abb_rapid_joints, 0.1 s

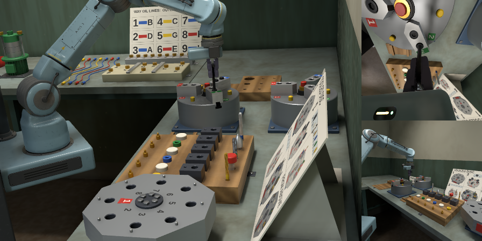R joints -7 43 -54 82 10 85 36, 577 -231 185, 0 -1 -100, 93 -36 1, 7. Torso joints 458. Base. Camera -163 -1643 622, 37 86 -35, 90 -42 -9
MoveAbsJ [-6.5,43.4,-53.8,82.0,10.4,85.5,36.1], vmax, fine, tool0;
g_MoveTo 7.4;
Set_torso [457.8];
Set_base [0.0,0.0,0.0];

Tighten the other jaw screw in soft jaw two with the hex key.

MoveAbsJ [-9.5,46.5,-61.4,82.5,14.6,89.7,57.7], vmax, fine, tool0;
g_MoveTo 0.0;
Set_base [-0.1,-0.1,0.0];
